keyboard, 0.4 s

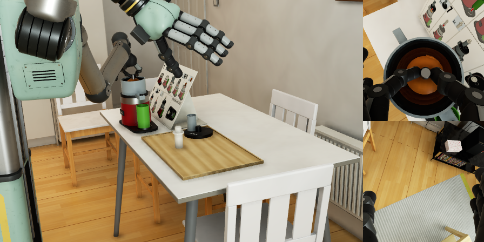R 21 152 878, 66 74 12, 56 -38 -74, 126, tips 0 -75 145, 23 74 147, 0 74 147, -23 74 147. L -259 430 2180, 10 79 60, 98 2 -19, 10, tips 0 17 144, 23 -78 145, 0 -11 146, -23 -79 145. Base. Camera 680, -1 30 96, 100 5 0

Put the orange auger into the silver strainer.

L> f2 x10
